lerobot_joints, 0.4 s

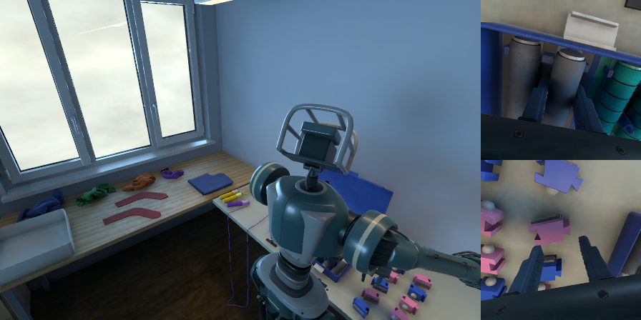R joints 72 45 -115 119 58 -65 61, 316 -172 104, 1 0 -100, -39 92 0, 46. L joints 61 16 -113 93 58 -65 90, 325 32 27, -1 1 -100, 0 100 1, 30. Torso joints 501. Base. Camera -578 -407 1064, 55 71 -44, 79 -61 -1
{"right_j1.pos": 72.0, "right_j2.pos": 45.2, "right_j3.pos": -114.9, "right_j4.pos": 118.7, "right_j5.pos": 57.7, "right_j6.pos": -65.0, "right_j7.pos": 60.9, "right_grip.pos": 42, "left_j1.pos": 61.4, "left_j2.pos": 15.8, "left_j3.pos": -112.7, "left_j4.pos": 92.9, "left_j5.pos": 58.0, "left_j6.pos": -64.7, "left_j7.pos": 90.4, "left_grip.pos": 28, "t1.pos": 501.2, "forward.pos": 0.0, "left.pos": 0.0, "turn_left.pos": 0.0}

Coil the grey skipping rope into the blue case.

{"right_j1.pos": 74.9, "right_j2.pos": 43.3, "right_j3.pos": -116.2, "right_j4.pos": 114.3, "right_j5.pos": 62.0, "right_j6.pos": -62.6, "right_j7.pos": 40.3, "right_grip.pos": 42, "left_j1.pos": 60.1, "left_j2.pos": 15.5, "left_j3.pos": -112.9, "left_j4.pos": 91.2, "left_j5.pos": 57.0, "left_j6.pos": -63.4, "left_j7.pos": 89.9, "left_grip.pos": 38, "t1.pos": 501.1, "forward.pos": 0.0, "left.pos": 0.0, "turn_left.pos": 0.0}
